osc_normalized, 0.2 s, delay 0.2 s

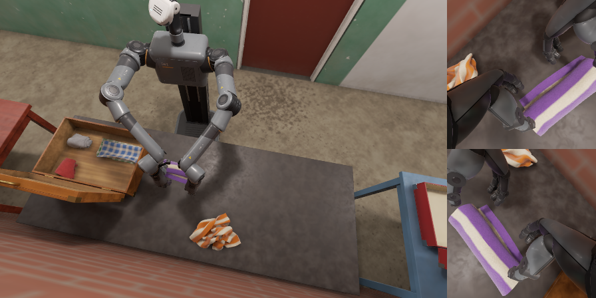R 623 -31 840, -53 4 -84, 84 17 -52, 70, tips 17 3 123, 27 90 125, 6 90 125, -16 90 121. L 646 119 844, -53 2 -85, -81 28 51, 70, tips 17 -3 123, 28 -90 125, 6 -90 125, -16 -90 121. Base. Camera 930 286 1999, -39 -1 -92, -9 100 3

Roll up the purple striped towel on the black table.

[-0.049, -0.002, 0.059, -0.002, -0.184, 0.005, -0.48, 0.000, 0.000, 0.000, 0.000, 0.000, 0.000, 0.000, 0.000, 0.000, 0.000, 0.000, 0.000, -0.057, 0.008, 0.055, -0.016, -0.183, 0.000, -0.46, 0.000, 0.000, 0.000, 0.000, 0.000, 0.000, 0.000, 0.000, 0.000, 0.000, 0.000, 0.000, 0.000, 0.000, 0.000]
